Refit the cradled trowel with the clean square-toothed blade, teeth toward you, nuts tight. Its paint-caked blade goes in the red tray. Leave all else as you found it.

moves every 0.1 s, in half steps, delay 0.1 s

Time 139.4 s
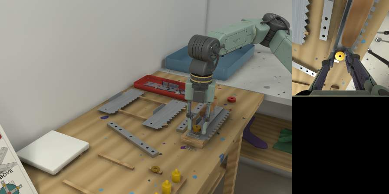C526 R538624456500600500598500483032e606564515

R500502500500390500500
R500500500500390500500
R501500498500388500500e485544506
R498500499500388500500
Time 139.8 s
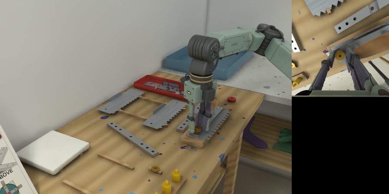C526 R538624456500600500580500560032e604573518

R500500500500388500500e497506500
R500500500500388500500
R500500500500390500500e503492500
R498500499500388500500e500498500
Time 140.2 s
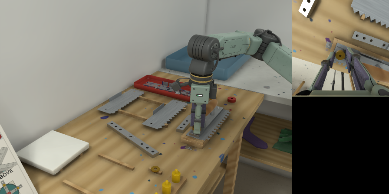C526 R538624456500600500509500600032e602578518

R500500500500388500500e497506500
R500500500500390500500e502498501
R500500500500388500500
R500500500500390500500e503492500
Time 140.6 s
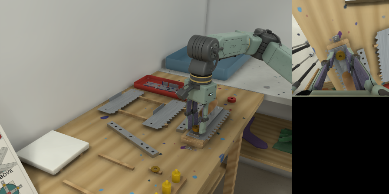C526 R537624456500600500432500573032e602577518

R500500500500390500500
R502498501500390500500e503494500
R500500500500390500500e503494500
R500500500500388500500
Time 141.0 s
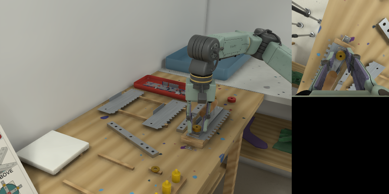C526 R538624456500600500400500498032e602577518

R500500500500390500500e500502500
R499500502500390500500e503494500
R500500500500388500500e503494500
R498500499500390500500e500498500
